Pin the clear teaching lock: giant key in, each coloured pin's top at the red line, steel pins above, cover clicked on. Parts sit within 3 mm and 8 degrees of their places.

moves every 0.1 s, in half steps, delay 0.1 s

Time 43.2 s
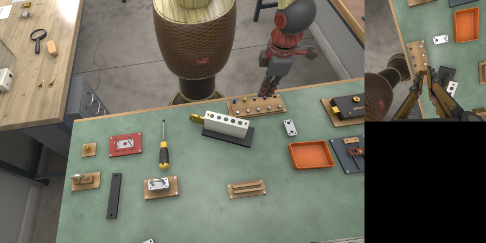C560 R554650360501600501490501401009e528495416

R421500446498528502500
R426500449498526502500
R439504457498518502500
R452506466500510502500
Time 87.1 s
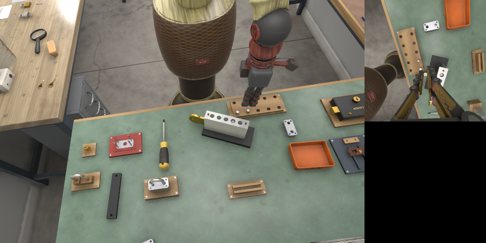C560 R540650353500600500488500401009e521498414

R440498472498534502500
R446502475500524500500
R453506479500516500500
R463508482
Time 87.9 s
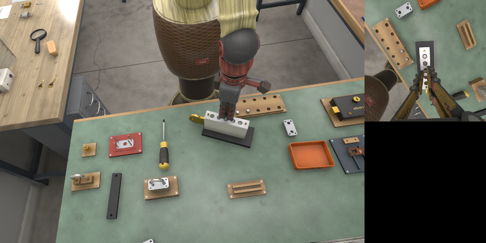C560 R523652343500600500465500406009e513501408

hold
hold
hold
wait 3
R498508502
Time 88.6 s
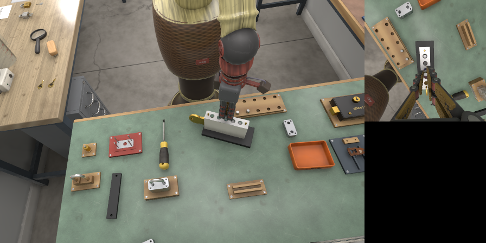C560 R523652344500600499465500406009e513501408

R498518500
R498522502
R498518502
R498510502
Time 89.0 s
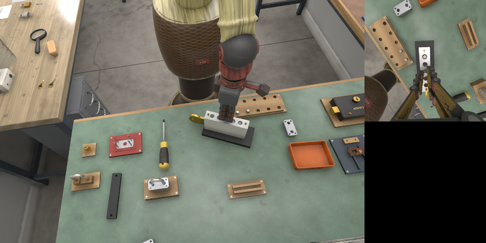C560 R523656343500600500465500406009e513503406

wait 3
R498496502
R498496502500500500510
hold
hold
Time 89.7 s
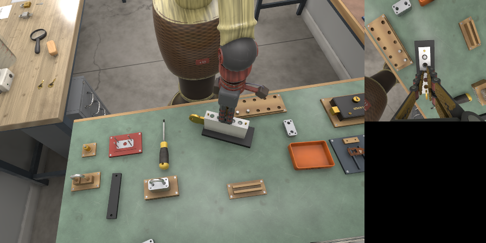C560 R523658344500600500465500406009e513504405

hold
hold
hold
hold
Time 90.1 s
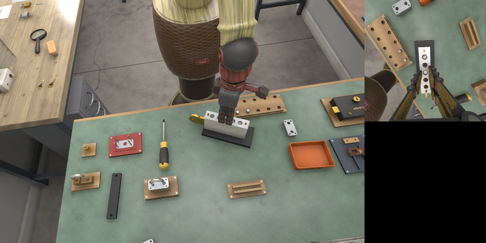C560 R523658343500600500465500406019e513504405

hold
R501472504500500500505
R506452509500498500500
R517458516498484500500
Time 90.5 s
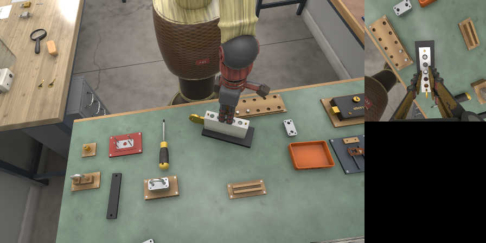C560 R524654343500600499466499406019e513503406

R528482526500470500500
R535496529502464500500
R539502528502462500500
R539510530500462498500
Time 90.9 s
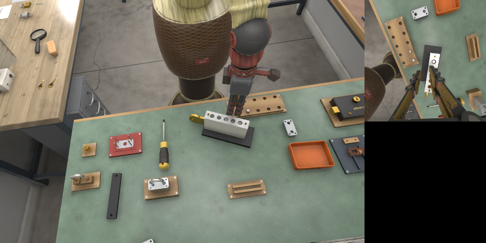C560 R530651349499600499486499401024e516499411

R537516532500464498500
R542530537500474498500
R547548540500486500500
R546562537
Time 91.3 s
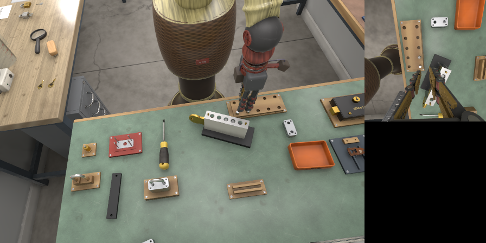C560 R540657355500600500509500400024e521500412

R537564530
R520560520500500498500
R508550510
R501542504
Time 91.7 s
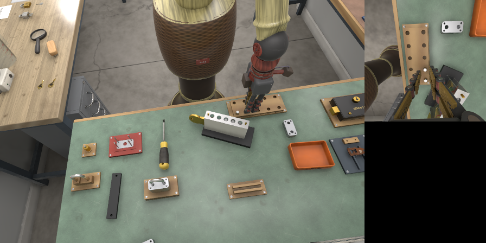C560 R547671361499600500510500401024e528508407

R497532504
R497518504
hold
hold
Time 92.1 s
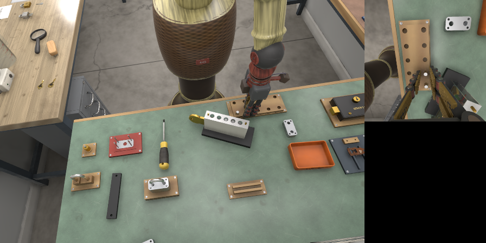C560 R547677361500600500510500400024e530513402

R498496502500500500476
hold
hold
hold
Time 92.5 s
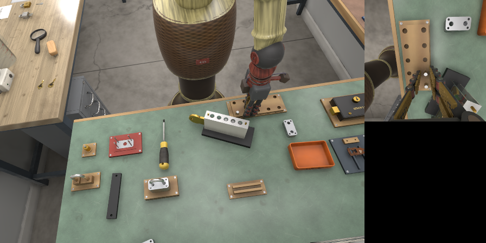C560 R547677361500600500510500400023e531513402

hold
hold
hold
hold
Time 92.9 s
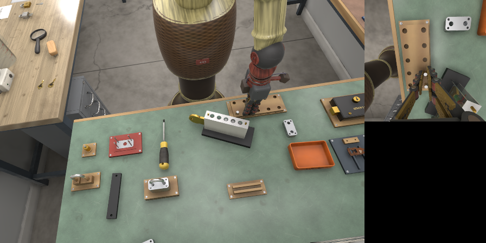C560 R547677361500600500510500400009e531513402

hold
hold
R496474501
R494450499
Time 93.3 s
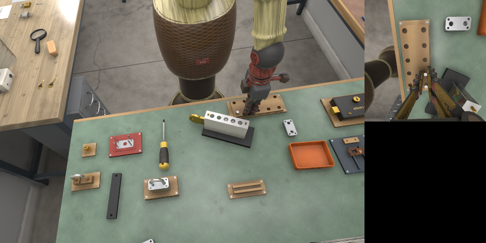C560 R547677361500600500510500400009e531513402

R487424495
R477412491
R467408483500502500500
R457418481502506500500
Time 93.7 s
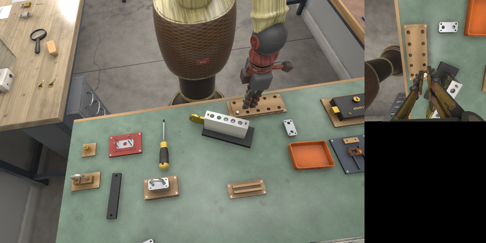C560 R544661359500600499510499400009e526504410

R456440477500518500500
R458466477500530500500
R456484477500536500500
R452492476500536502500
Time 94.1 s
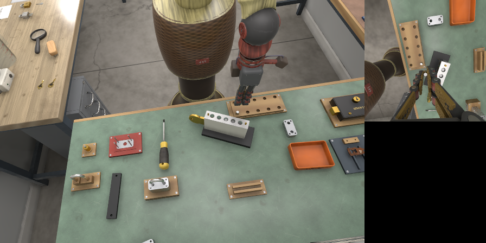C560 R535650355501600500494500400009e518497415

R449496478500536502500
R451500480498532502500
R455502481498524500500
R459506482500514500500
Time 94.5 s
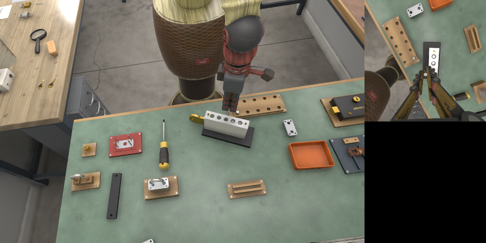C560 R525650349500600499470499405009e514498413

R463506482500508500500
R470508486
R481504494
hold
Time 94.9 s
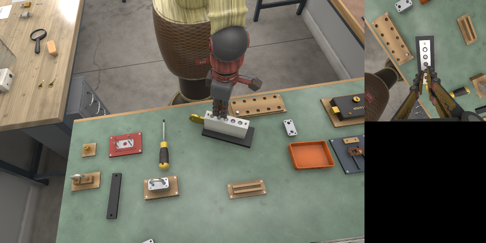C560 R518652346500600500465500406009e510500410

hold
hold
hold
hold
hold
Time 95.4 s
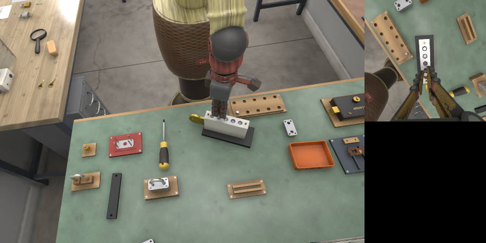C560 R518652346500600499465499406009e510500410

hold
hold
R498508502
R498518502
R498524502
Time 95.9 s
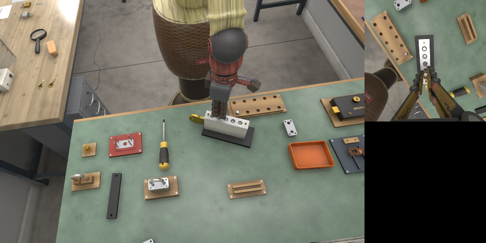C560 R518654346500600500465500406009e510500409

R498518500
R498510502
hold
hold
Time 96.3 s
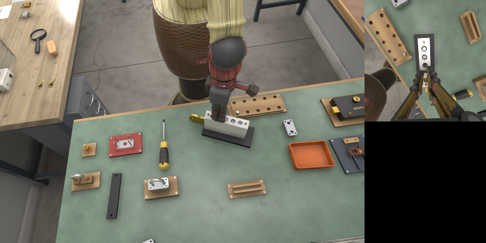C560 R518658346500600500465500406009e510503406

hold
R498496502500498500510
hold
hold
hold
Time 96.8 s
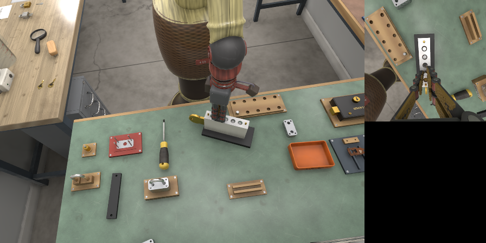C560 R518658345500600500466500406011e510503406

hold
hold
hold
hold
R501474504500500500505
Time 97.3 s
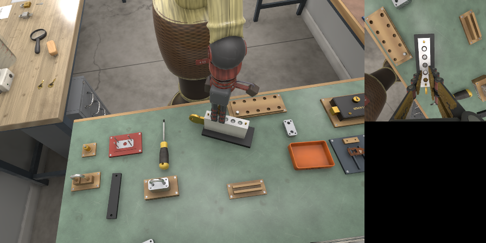C560 R518658345500600500466500406019e510503406

R506452509500498500500
R517456516498486500500
R526480523500472500500
R533498527502464500500
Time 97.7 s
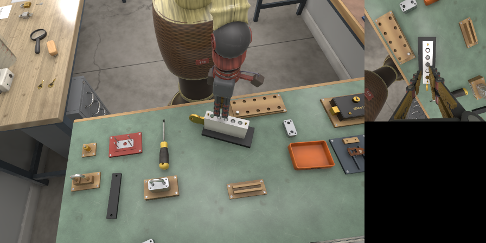C560 R520651348500600499473499404024e511499411

R537504528502464500500
R537508528500464500500
R533512529500466498500
R535530531500474498500
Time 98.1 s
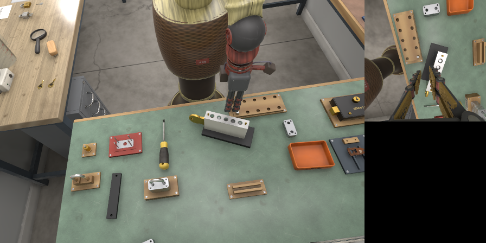C560 R529652353499600499499499400024e515498414

R537548532500482498500
R531564527
R523566519
R512562513
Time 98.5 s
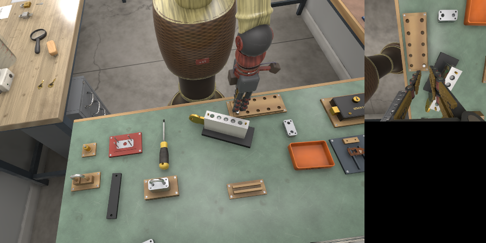C560 R536664359500600500510500401024e520503410

R503550507
R497540506
R495530503
R498516502500500500500
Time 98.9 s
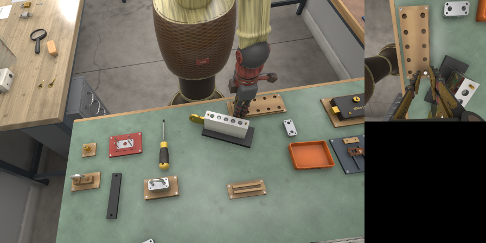C560 R537675360500600500510500400024e524510403

hold
hold
R497496504500500500476
hold
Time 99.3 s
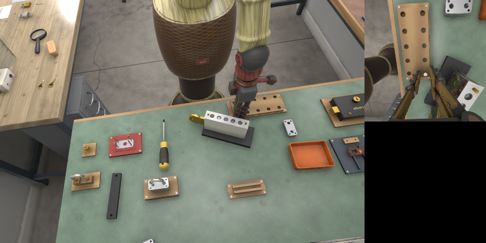C560 R537677360500600500510500400024e524512402

hold
hold
hold
hold
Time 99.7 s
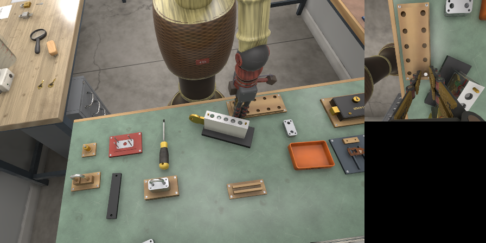C560 R537677360500600500510500400020e524512402

hold
hold
hold
hold
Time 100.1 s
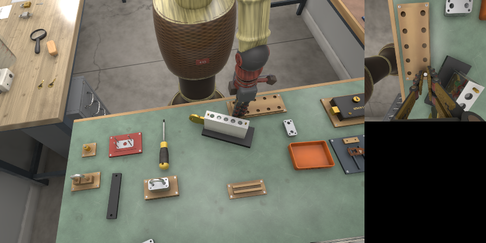C560 R537677360500600500510500400009e524512402

hold
hold
R498476502
R494450499
R487424495
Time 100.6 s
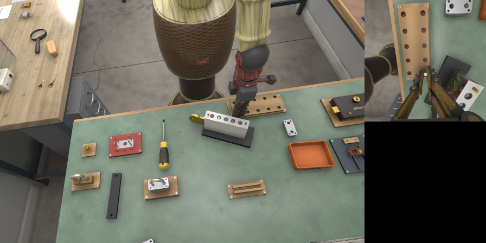C560 R537675360500600500510500400009e524511403

R477410491
R466406485500502500500
R459416482500508500500
R454440477500520500500
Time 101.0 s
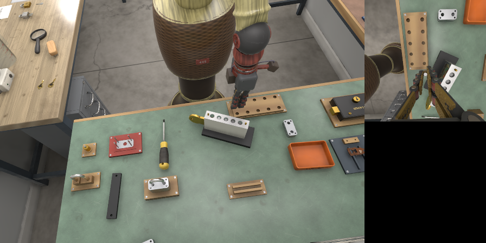C560 R533658358500600500509500400009e518500413

R452468476500530500500
R449488478500534502500
R449498478500532502500
R453502481500524502500
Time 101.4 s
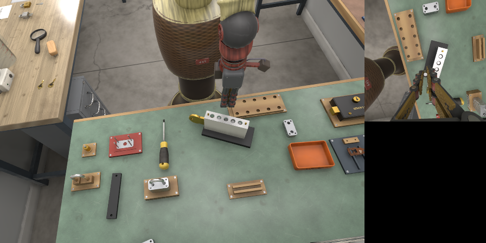C560 R523650353500600500490500400009e512497415

R458504484500516500500
R464506485
R468508488
R481504494498500502500
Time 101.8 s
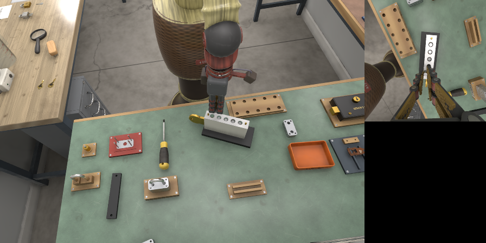C560 R514651349500600500477500403009e508499412

R492500500
hold
hold
hold
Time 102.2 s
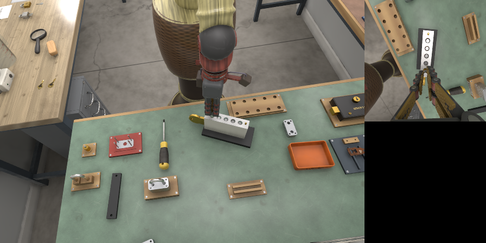C560 R512652348500600499477499403009e507499411

hold
hold
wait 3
R498508502
R498518502
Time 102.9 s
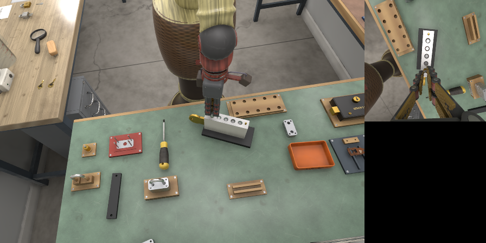C560 R512653348500600499477499403009e507499411

R498522502
R498518500
R498510502500500500500
hold
